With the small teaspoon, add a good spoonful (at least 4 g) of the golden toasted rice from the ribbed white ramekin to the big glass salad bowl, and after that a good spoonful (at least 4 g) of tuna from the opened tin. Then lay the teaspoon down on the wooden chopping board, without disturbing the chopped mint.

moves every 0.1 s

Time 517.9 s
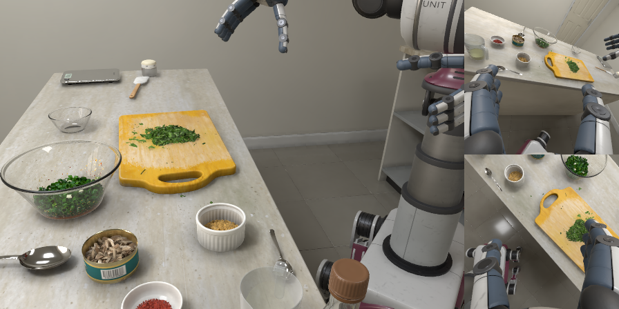C526 R518541483469586460411489544126t500425645i523574647m500574647r477574647e596440491 L586548414408539508495468595126t500576645i523426647m500426647r477426647e699483377

hold
Ri500503499r500503499
Ri500511495r500511495
Ri500517491r500517491
Ri500521487r500521487
Ri500517489r500517489
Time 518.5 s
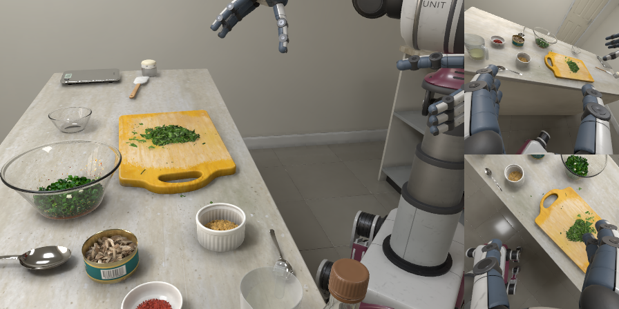C526 R518541483469586460411489544126t500425645i523589639m500574647r477589639e596440491 L586548414408539508495468595126t500576645i523426647m500426647r477426647e699483377

Ri500511492r500511492
Ri500507494r500507494
hold
Rt500501500m500499500
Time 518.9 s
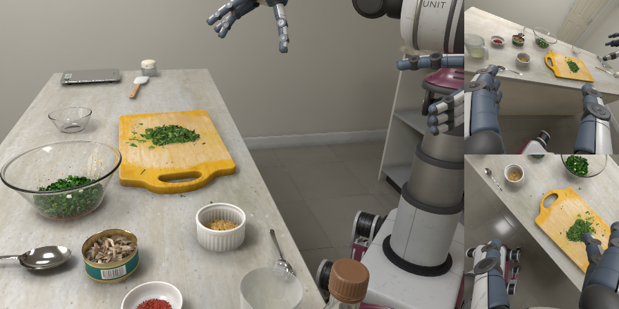C526 R518541483469586460411489544126t500424645i523601630m500574647r477601630e596440491 L586548414408539508495468595126t500576645i523426647m500426647r477426647e699483377

R497503497501500500500t500509500m500491500
R492508492502501500500t500512500m500488500
R492509491502502500500t500511500m500489500
R495504495502501500500t500509499m500490499
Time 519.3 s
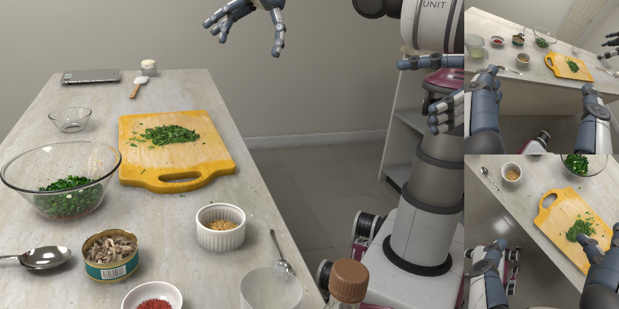C526 R516544480469587463412488545110t500435645i523602629m500562647r477602629e593441488 L586548414408539508495468595126t500576645i523426647m500426647r477426647e699483377

R499500499501500500500t500507499m500489499
Rt500506500m500489500
Rt500507500m500488500
Rt500507500m500487495
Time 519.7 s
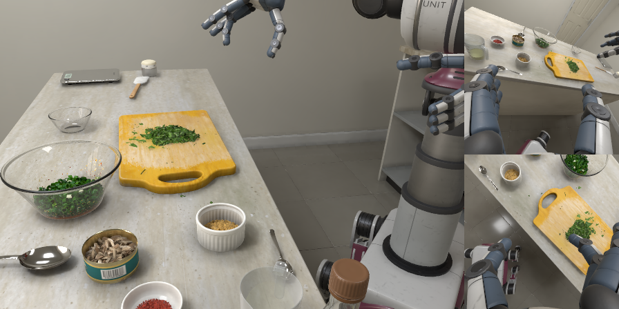C526 R516544480469588463412488545092t500441645i523602629m500551647r477602629e593442488 L586548415408539508495468595126t500576645i523426647m500426647r477426647e699483377

Rt500508500m500488491
Rt500509500m500487485
Rt500509498m500489488
Rt500509495m500490493
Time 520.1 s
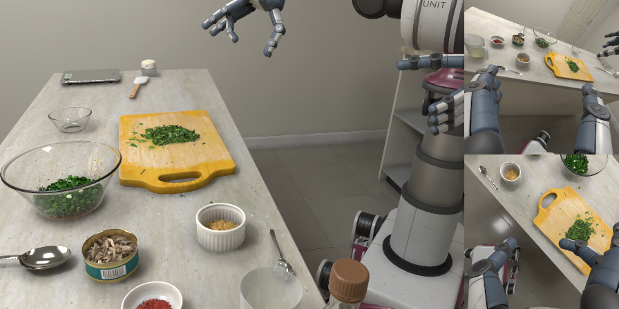C526 R516544480469588463412488545063t500451645i523602629m500532633r477602629e593442488 L586548415408539508495468595126t500576645i523426647m500426647r477426647e699483377

R499501499t500510492m500490498
R497504496t500510489m500494500
R494508492502501500500t500512488m500495500e492503495
R489514486503502499500t500510491m500496500e488505492
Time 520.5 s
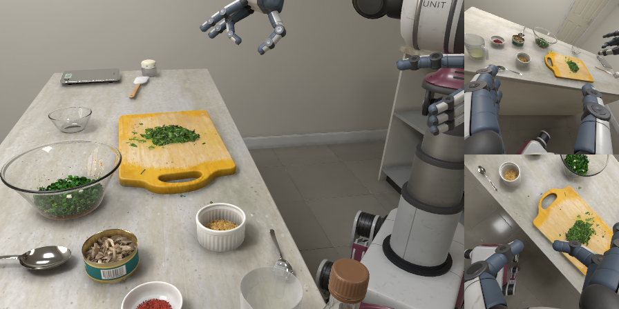C526 R514545479469588464412487546041t500465634i523602629m500523631r477602629e591442487 L586548415408539508495468595126t500576645i523426647m500426647r477426647e699483377

R486519478504503499500t500508495e482507490
R484525471504504500500t500506499e478509488
R485531464504505500500t500506500e474511487
R487536456502506500500t500504500m500499499e470515486
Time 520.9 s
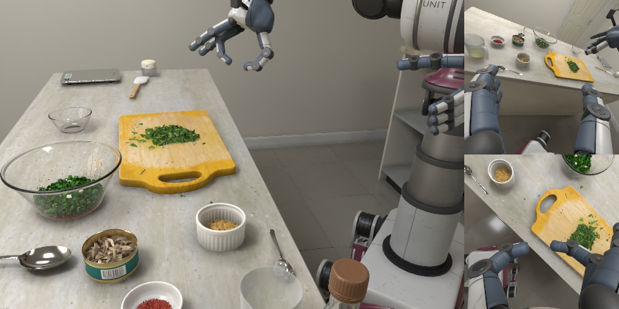C526 R508556467468590472414485550029t500473629i523602629m500520631r477602629e582446481 L586548415408539508495468595126t500576645i523426647m500426647r477426647e699483377

R490541447500508499500t500505499i500499501m500495498r500499501e467519485
R496544440498510499500t500503500i500501500m500501500r500501500e464522485
R504546434495512498500t500502499i500499501m500496498r500499501e462525485
R511545431493516497500t500501500i500501500m500502501r500501500e460529487
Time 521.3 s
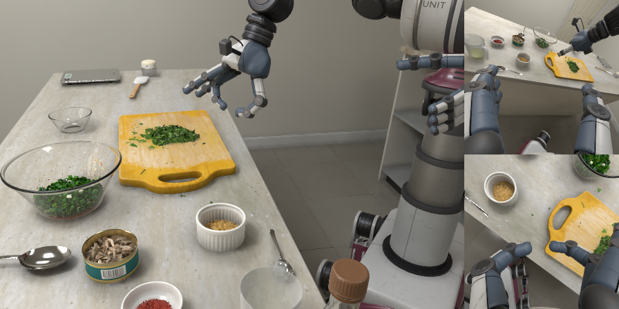C526 R506574443466591474422488561024t500477629i523603629m500518630r477603629e568456474 L586548414408539508494468595126t500576645i523426647m500426647r477426647e699483377

R518543431491520495500m500502501e460533490
R523537432489523494500e460536492
R526530436489527491500e462538493
R526523442489530489500e465540494
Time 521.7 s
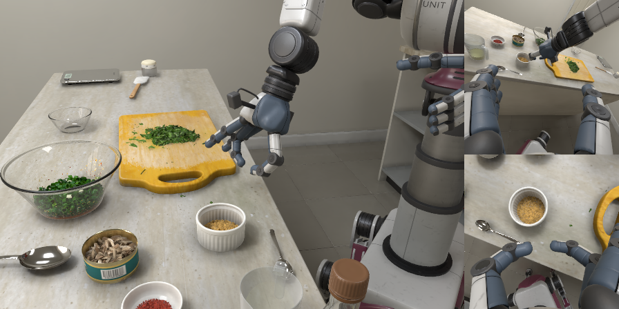C526 R516591415466590474446504584025t500478629i523603629m500520631r477603629e552471469 L586548414408539508494468595126t500576645i523426647m500426647r477426647e699483377

R526518451490533488500e469541496
R522513461491536487500e472541498
R517508472493537486500e474538502
R512503481496537485500e475538505
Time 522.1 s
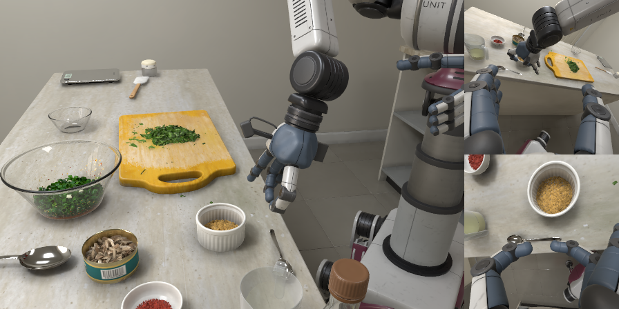C526 R525597398471594480497520598025t500478629i523603629m500520631r477603629e540488468 L586548414408539508495468595126t500576645i523426647m500426647r477426647e699483378

R507501489498536485500e477537507
R503500496500534485500e481533508
R500499502502531486500e484529509
R498498505503527487500e487524509
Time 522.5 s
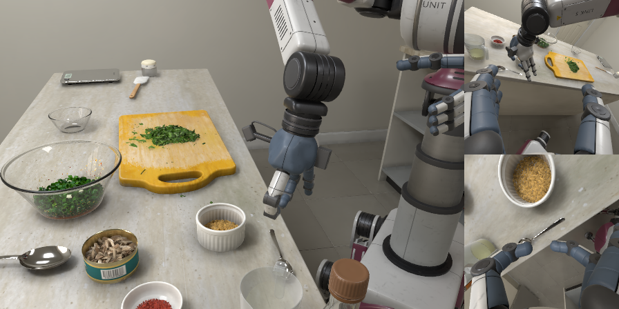C526 R527597396485598492549515586025t500478629i523603629m500520631r477603629e531502471 L586548414408539508495468595126t500576645i523426647m500426647r477426647e699483378

R497498507503523489500e489521507
R496499507503519490500e491518507
R497499506503514492500e494513506
R498499505502509495500e496508504
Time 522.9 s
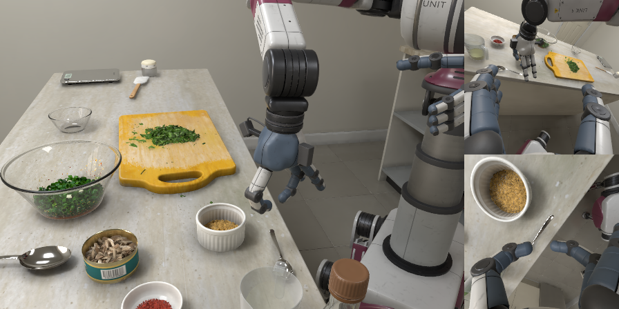C526 R526596399497600498571503570025t500478629i523603629m500520631r477603629e528510474 L586548415408539508495468595126t500576645i523426647m500426647r477426647e699483377

R499499503501505498500e497506502
hold
hold
hold
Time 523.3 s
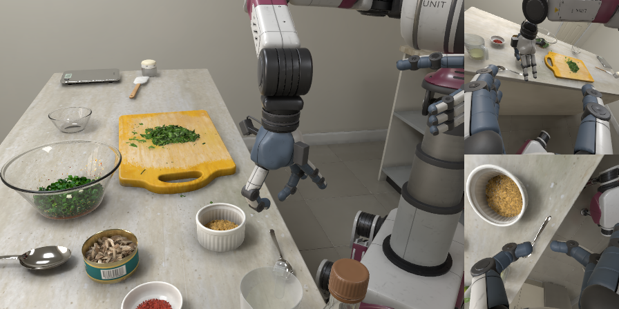C526 R526596400500600500576500565025t500478629i523603629m500520631r477603629e527511475 L586548414408539508495468595126t500576645i523426647m500426647r477426647e699483377

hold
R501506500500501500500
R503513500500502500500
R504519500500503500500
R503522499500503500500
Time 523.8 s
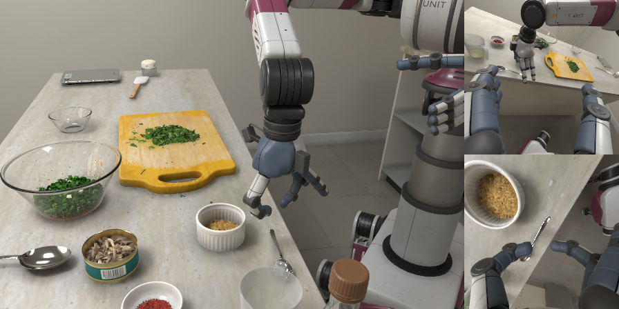C526 R527601400500600500577500563025t500478629i523603629m500520631r477603629e527513474 L586548414408539508495468595126t500576645i523426647m500426647r477426647e699483377

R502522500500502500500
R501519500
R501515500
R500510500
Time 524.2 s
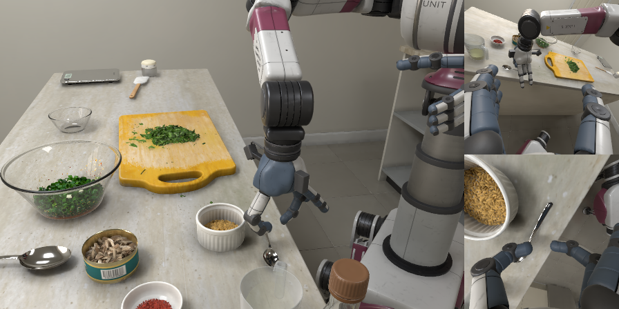C526 R528609400500600500579500562025t500478629i523603629m500520631r477603629e528518472 L586548414408539508495468595126t500576645i523426647m500426647r477426647e699483377

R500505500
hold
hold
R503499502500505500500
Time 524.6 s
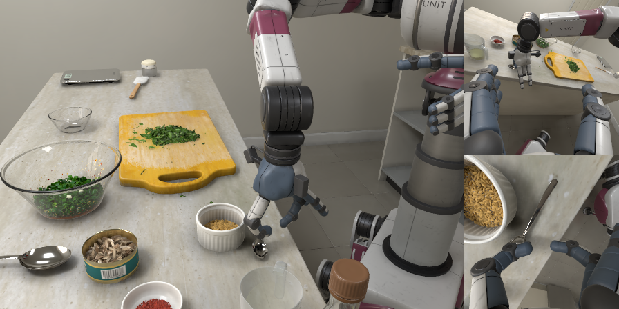C526 R528610400500600500579500562025t500478629i523603629m500520631r477603629e528519472 L586548415408539508495468595126t500576645i523426647m500426647r477426647e699483377

R505498504500510500500
R507496507500514500500
R509495508500517500500
R508495509500519500500
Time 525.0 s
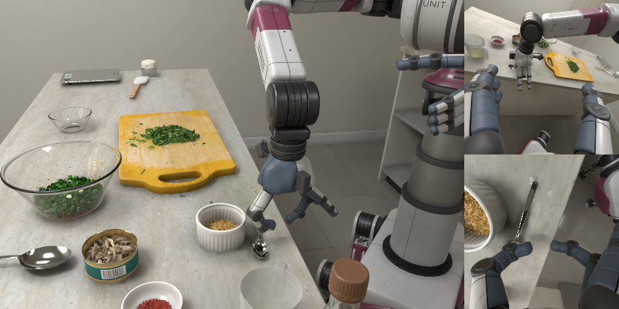C526 R530609402500600500587500549025t500478629i523603629m500520631r477603629e527516474 L586548414408539508495468595126t500576645i523426647m500426647r477426647e699483377

R507497510500519500500
R504497510500519499500
R502498510500519499500
R497500511501520500500
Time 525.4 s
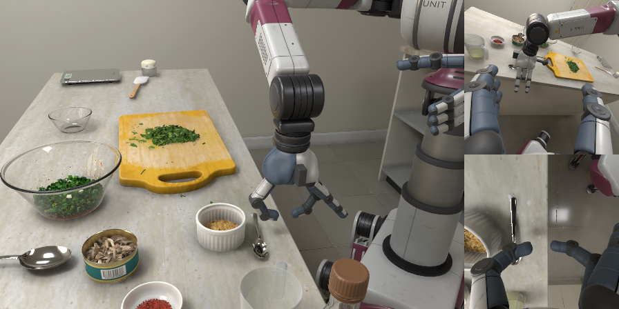C526 R533608406500600499597500522025t500478629i523603629m500520631r477603629e525513477 L586548414408539508495468595126t500576645i523426647m500426647r477426647e699483377

R491501512501519500500
R485504513500518500500
R479506514500518500500
R477507514500517500500
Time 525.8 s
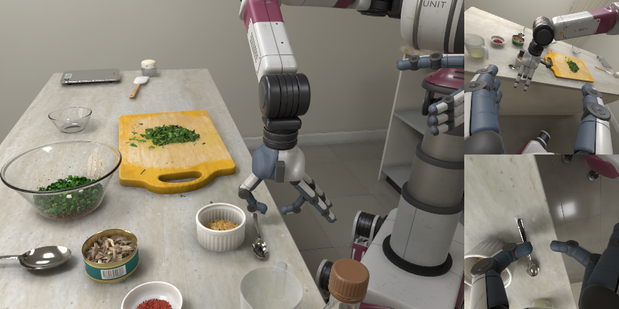C526 R527609412500600500600500491025t500478629i523603629m500520631r477603629e523512481 L586548415408539508495468595126t500576645i523426647m500426647r477426647e699483377

R477507514500517500500
R477507514500516500500
R478506513500515500500
R485507509500511500500
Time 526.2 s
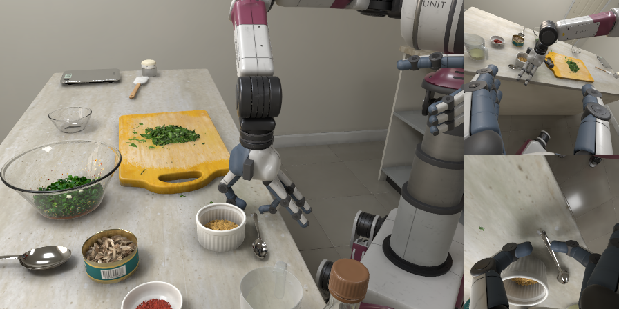C526 R517612418500600500595500468025t500478629i523603629m500520631r477603629e520513486 L586548415408539508495468595126t500576645i523426647m500426647r477426647e699483377

R492508505500506500500
R497508502
R499507501
R500505500
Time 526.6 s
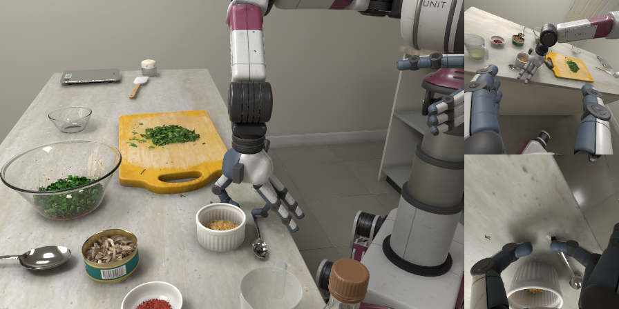C526 R515615419500600500593500463025t500478629i523603629m500520631r477603629e520515487 L586548414408539508495468595126t500576645i523426647m500426647r477426647e699483377

hold
R500498500
R501495499
R503493496
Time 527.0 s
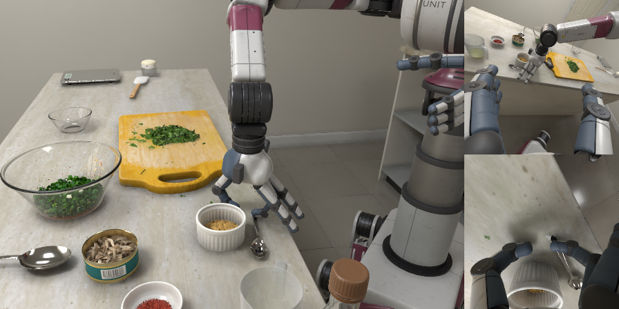C526 R515615419500600500593500463025t500478629i523603629m500520631r477603629e520515487 L586548414408539508495468595126t500576645i523426647m500426647r477426647e699483377

R506493493
R509494490
R510496488
R509498488
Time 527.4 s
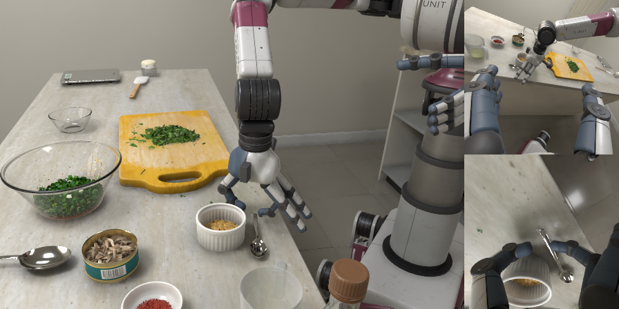C526 R518612415500600500593500463025t500478629i523603629m500520631r477603629e521514484 L586548414408539508495468595126t500576645i523426647m500426647r477426647e699483377

R507499491
R504499495
hold
hold
hold
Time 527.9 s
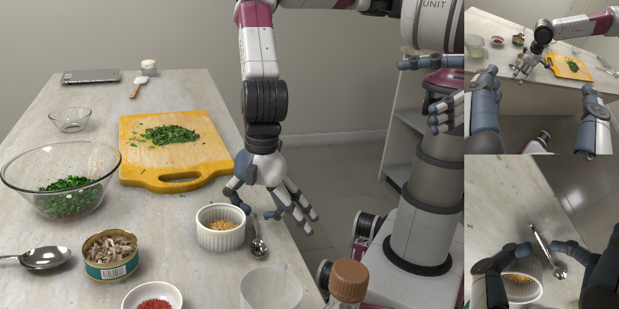C526 R520612413500600500593500463025t500478629i523603629m500520631r477603629e522514482 L586548415408539508495468595126t500576645i523426647m500426647r477426647e699483377

R500502500
R500505500
R499507500
R499508500500501500500
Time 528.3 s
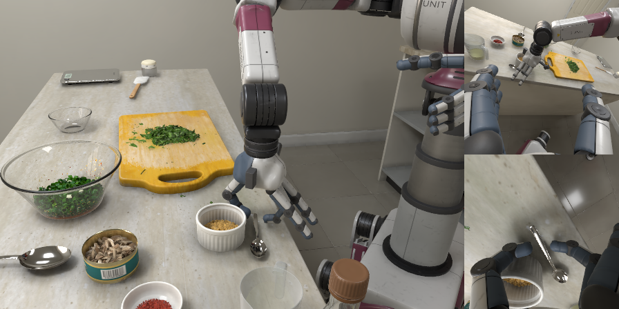C526 R520614412500600500593500463025t500478629i523603629m500520631r477603629e523515481 L586548414408539508495468595126t500576645i523426647m500426647r477426647e699483377

R500507500
R500505500
R500504500
R500503500
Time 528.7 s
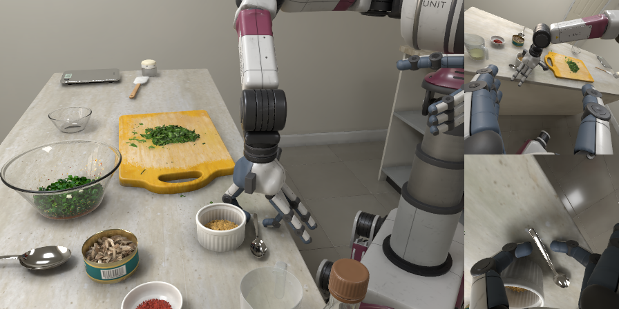C526 R520616412500600500593500462025t500478629i523603629m500520630r477603629e523516481 L586548415408539508495468595126t500576645i523426647m500426647r477426647e699483377

R500502500
hold
hold
Rt500505500m500495500
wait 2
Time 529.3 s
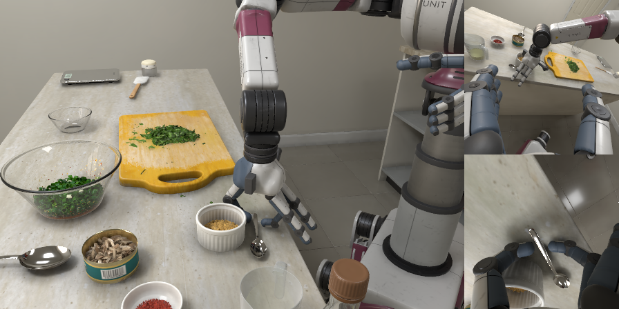C526 R520616412500600500593500462019t500480628i523603629m500517630r477603629e523517481 L586548415408539508495468595126t500576645i523426647m500426647r477426647e699483377

Rt500503500m500496500
Rt500503501m500496501
Rm500496501
Rt500503500m500496500
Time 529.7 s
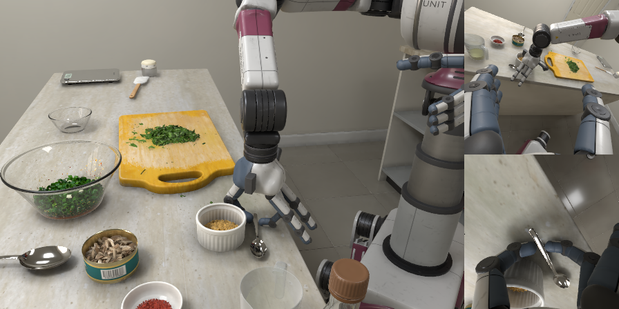C526 R520616412500600500593500462011t500484629i523603629m500513631r477603629e523517481 L586548415408539508495468595126t500576645i523426647m500426647r477426647e699483377

Rt500504500m500495500
Rt500504500m500495500
Rt500504500m500495500
Rt500500499i500499501m500499499r500499501
